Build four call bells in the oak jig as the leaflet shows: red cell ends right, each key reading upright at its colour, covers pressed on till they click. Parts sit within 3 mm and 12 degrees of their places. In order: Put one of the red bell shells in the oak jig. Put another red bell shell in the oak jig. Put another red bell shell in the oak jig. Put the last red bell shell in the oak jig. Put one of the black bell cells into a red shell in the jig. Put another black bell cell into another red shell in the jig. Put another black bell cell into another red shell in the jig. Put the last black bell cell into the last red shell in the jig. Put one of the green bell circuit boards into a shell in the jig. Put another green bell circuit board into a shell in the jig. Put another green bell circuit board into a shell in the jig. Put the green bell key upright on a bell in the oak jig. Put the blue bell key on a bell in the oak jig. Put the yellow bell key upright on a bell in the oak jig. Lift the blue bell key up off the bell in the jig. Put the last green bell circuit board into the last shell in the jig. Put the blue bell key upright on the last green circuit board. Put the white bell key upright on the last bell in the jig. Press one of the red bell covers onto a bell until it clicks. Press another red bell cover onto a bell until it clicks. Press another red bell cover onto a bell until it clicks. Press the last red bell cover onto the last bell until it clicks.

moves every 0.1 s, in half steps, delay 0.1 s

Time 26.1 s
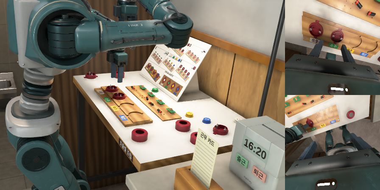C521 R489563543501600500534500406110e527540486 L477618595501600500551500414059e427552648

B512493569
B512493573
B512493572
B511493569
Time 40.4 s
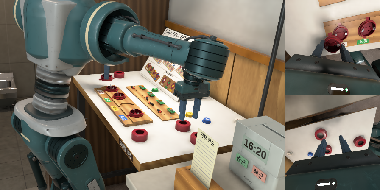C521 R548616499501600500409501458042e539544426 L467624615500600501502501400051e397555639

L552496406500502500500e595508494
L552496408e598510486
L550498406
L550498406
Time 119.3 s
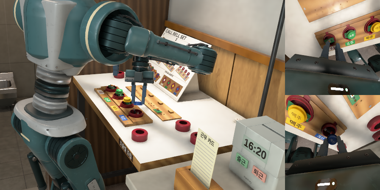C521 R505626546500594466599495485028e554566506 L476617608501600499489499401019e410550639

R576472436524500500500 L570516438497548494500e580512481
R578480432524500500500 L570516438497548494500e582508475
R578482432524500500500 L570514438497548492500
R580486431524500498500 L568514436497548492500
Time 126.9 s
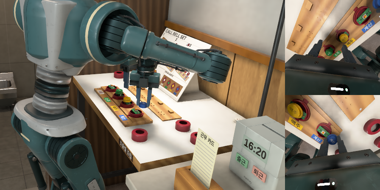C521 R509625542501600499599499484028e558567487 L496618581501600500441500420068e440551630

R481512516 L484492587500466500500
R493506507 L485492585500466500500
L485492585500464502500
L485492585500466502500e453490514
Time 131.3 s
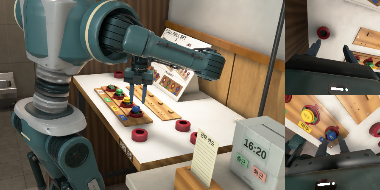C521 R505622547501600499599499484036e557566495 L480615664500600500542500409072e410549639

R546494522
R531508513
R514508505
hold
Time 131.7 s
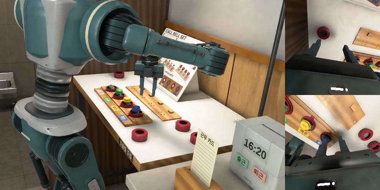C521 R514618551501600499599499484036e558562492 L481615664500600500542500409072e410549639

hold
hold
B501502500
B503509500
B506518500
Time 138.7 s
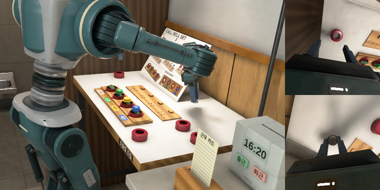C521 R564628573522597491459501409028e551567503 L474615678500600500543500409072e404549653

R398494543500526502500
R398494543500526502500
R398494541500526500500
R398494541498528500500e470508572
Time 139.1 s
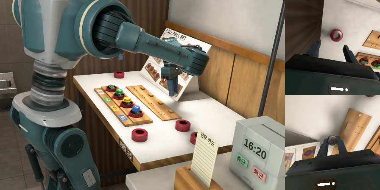C521 R542627582519597488442501418028e547570516 L474615678500600500543500409072e404549653

R400494542498526500500e469492576
R398492541500526500500e467480577
R398492541500526500500e461478577
R398494541498526500500e455476578
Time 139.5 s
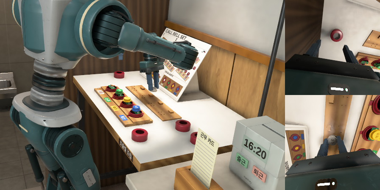C521 R520626591516597483427500431028e540569532 L474615678500600500543500409072e404549653

R400494542498526500500e447484574
R398494541498526498500e440486571
R400494542498526498500e432484570
R400500542498524498500
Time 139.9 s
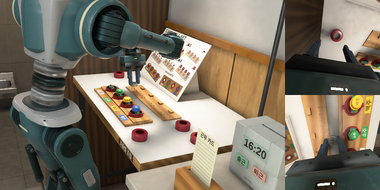C521 R500625600513597480416500445028e529565549 L474615678500600500543500409072e404549653

R404504540500520498500
R423514531500512500500
R444518523
R469516513502502500500
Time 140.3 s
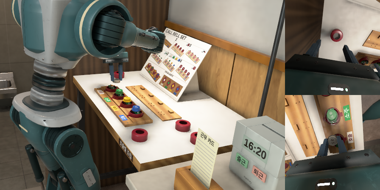C521 R478626609511596476408501460028e513565561 L474615678500600500543500409072e404549653

R485508507
R496502502500500500500
hold
hold
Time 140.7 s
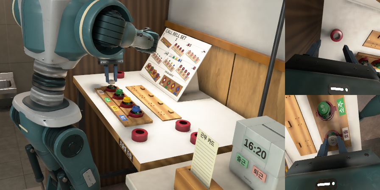C521 R473628611511597477408501461028e508566562 L474615678500600500543500409072e404549653

hold
hold
R504510502500502500500
R504518502500504500500
R502516500
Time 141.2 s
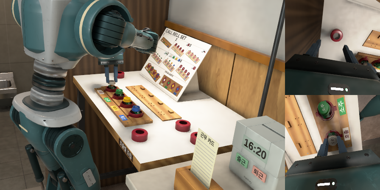C521 R474629611511596476408501462028e508567562 L474615678500600500543500409072e404549653

R500510500
hold
hold
R500496500
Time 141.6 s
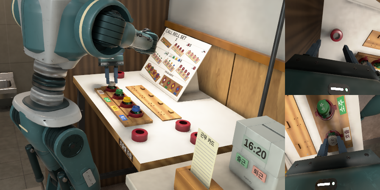C521 R474630611511596476407501462028e508567562 L474615678501600500543500409072e404549653

R500488500
R502486500
R500490498
hold
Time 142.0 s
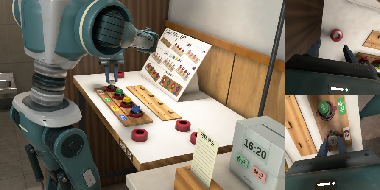C521 R474628611511597476407501462028e508567562 L474615678500600500543500409072e404549653

hold
hold
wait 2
R502510502
R502520502
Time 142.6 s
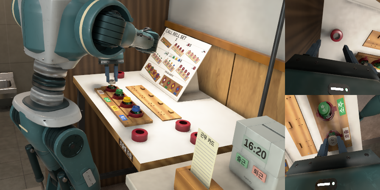C521 R474628611511596476407501462028e508566562 L474615678500600500543500409072e404549653

R500518500
R498508500
hold
hold
R498496500
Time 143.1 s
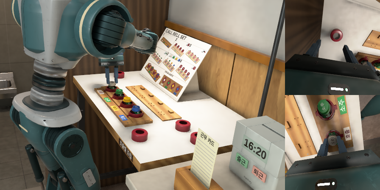C521 R474630612511596476407501462028e508567562 L474615678500600500543500409072e404549653

R498488500
R500486500
R500490498
hold
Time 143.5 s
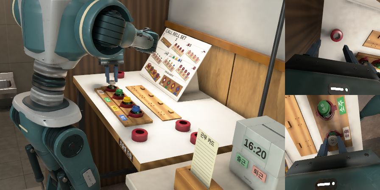C521 R474628612511597476407501462028e508566562 L474615678500600500543500409072e404549653

hold
hold
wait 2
R500510502
R500520502
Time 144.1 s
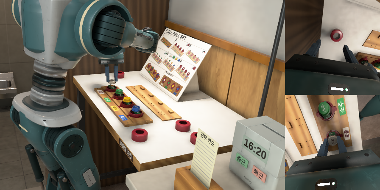C521 R474628611511596476407501462028e508566562 L474615678500600500543500409072e404549653

R500518502
R500510500
hold
hold
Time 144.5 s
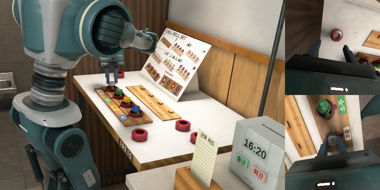C521 R474630612511596476407501462028e507567563 L474615678500600500543500409072e404549653

R500496500
R500486500
R500486500
R500492500
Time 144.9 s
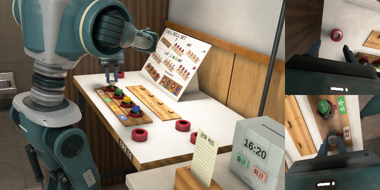C521 R474628612511597476407501462028e508567563 L474615678500600500543500409072e404549653

R500496500
hold
hold
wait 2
R500510498
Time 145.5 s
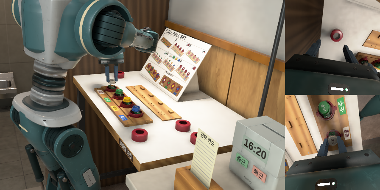C521 R474628612511596476407501462028e508566563 L474615678500600500543500409072e404549653

R498518498500498500500
R498518498
R498510500
hold
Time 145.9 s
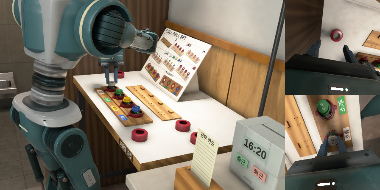C521 R474630611511596476408501461028e508567562 L474615678500600500543500409072e404549653

hold
R500496500
R500486500
R500484500
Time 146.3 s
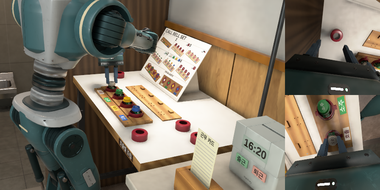C521 R474629612511596476408501461028e508567563 L474615678500600500543500409072e404549653

hold
hold
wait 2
R500498500
hold
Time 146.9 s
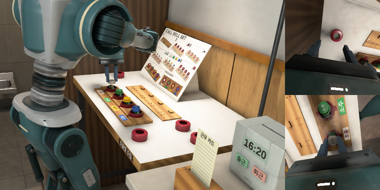C521 R474628611511596476408501461028e508566563 L474615678500600500543500409072e404549653

R500500500
hold
hold
R502510498
R502520498
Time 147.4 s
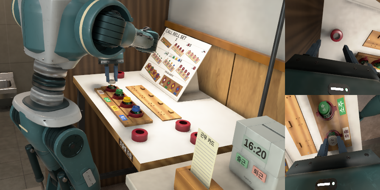C521 R474628611511596476408501461028e508566563 L474615678500600500543500409072e404549653

R502518500
R500510500
hold
hold
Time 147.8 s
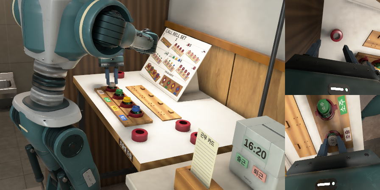C521 R474631611511596476408501461028e508567562 L474615678500600500543500409072e404549653

hold
R500500500502500500515
R500500500502500500507
hold
hold
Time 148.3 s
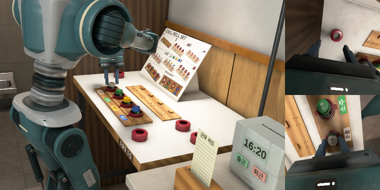C521 R474631611511597477408502461037e508567562 L474615678500600500543500409072e404549653

hold
hold
R500474500 L504518496
R505448494500496502500 L507536493
R525444472500486504500 L509550489
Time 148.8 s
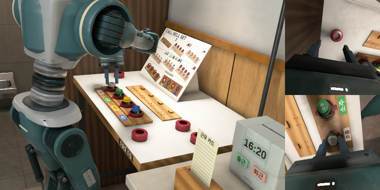C521 R474629611511597477408501461035e509566562 L474617677501600500543500409072e404549653

R545454448499476506537e578468463 L513556489
R560472431501470508500e591470448 L513550489
R565488425501466510500 L509536491
R563494423501464510500 L505520494
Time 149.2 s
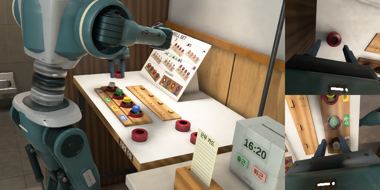C521 R482619602510597480415498447046e523560555 L476628675500600500542500409072e407554652

R565494423501464510500 L502508498
R567496421499464510500 L500502500
R567496421499464508500
R565496421501464508500
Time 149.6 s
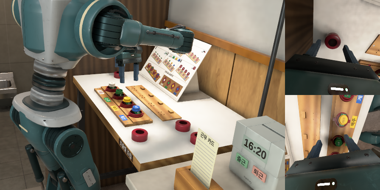C521 R496617585508598484432493427072e540558538 L477630674500600500543500409072e408556651

R565496423501464508500
R567494423501464508500 L500500500
R565494423503464506500
R565496423503466506500
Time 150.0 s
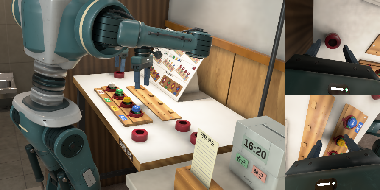C521 R510616568506599487455491411072e551556516 L477630674500600500543500410072e408556651

R565496423501464506500
R565494423501464506500
R565494423503464506500
R565494425504464504500
